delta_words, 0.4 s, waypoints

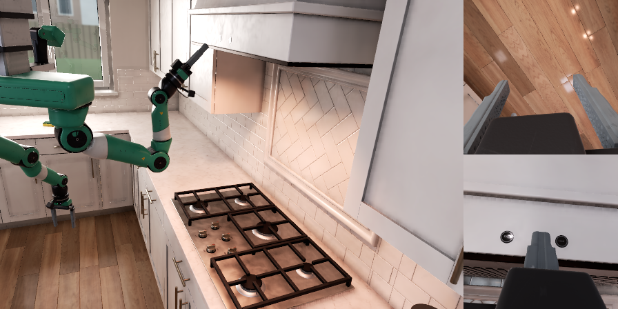R -92 71 1249, 64 -72 27, 40 0 -92, 0. L -768 964 1421, 0 100 0, 100 0 -6, 80. Base. Camera 1842, 2 35 93, 100 -7 0

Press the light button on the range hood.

R right 47 up 24 near 17 tipnear 1 ccw 1 tipleft 3 open 1 B500500500
